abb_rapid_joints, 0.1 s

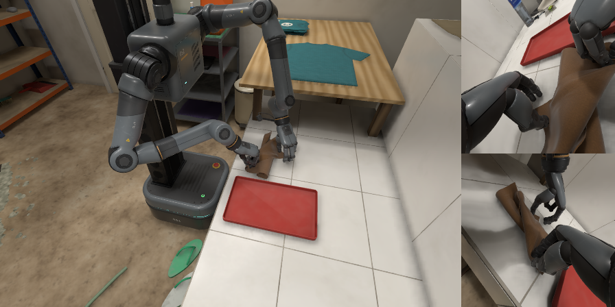R joints -16 37 -37 131 -1 -60 30, 402 -143 19, 4 -1 -100, 94 33 4, 0, tips 17 39 123, 24 53 125, 6 50 125, -14 43 56. L joints 107 17 -133 83 -136 5 -92, 533 -52 19, 3 2 -100, -59 80 0, 43, tips 17 -17 123, 26 -76 125, 6 -76 125, -13 -40 67. Torso joints 466. Base. Camera 539 -857 770, -21 69 -69, 96 27 -2
T_ROB_R: MoveAbsJ [-15.9,37.4,-36.7,130.9,-0.9,-59.6,30.1], vmax, fine, tool0;
T_ROB_R: g_MoveTo 0.0;
T_ROB_R: Set_thumb [16.9,39.5,123.4];
T_ROB_R: Set_index [24.0,52.6,125.2];
T_ROB_R: Set_middle [5.6,49.6,125.2];
T_ROB_R: Set_ring [-13.6,42.9,56.1];
T_ROB_L: MoveAbsJ [107.3,17.0,-133.1,82.7,-136.4,4.5,-91.5], vmax, fine, tool0;
T_ROB_L: g_MoveTo 43.1;
T_ROB_L: Set_thumb [16.6,-16.8,123.2];
T_ROB_L: Set_index [26.2,-76.3,125.0];
T_ROB_L: Set_middle [5.6,-76.5,124.7];
T_ROB_L: Set_ring [-13.1,-40.4,66.7];
Set_torso [466.1];
Set_base [0.0,0.0,0.0];

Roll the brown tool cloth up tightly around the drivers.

T_ROB_R: MoveAbsJ [-15.8,37.4,-36.7,130.7,-0.7,-59.6,30.1], vmax, fine, tool0;
T_ROB_R: Set_thumb [22.8,76.3,103.5];
T_ROB_R: Set_index [21.8,31.5,115.0];
T_ROB_R: Set_middle [5.6,30.1,113.1];
T_ROB_R: Set_ring [-13.4,42.4,56.2];
T_ROB_L: MoveAbsJ [105.6,16.7,-132.7,81.5,-137.0,4.8,-91.9], vmax, fine, tool0;
T_ROB_L: g_MoveTo 43.2;
T_ROB_L: Set_thumb [16.5,-16.9,123.2];
T_ROB_L: Set_index [26.3,-76.2,125.0];
T_ROB_L: Set_middle [5.6,-77.2,125.0];
T_ROB_L: Set_ring [-13.2,-40.7,67.1];
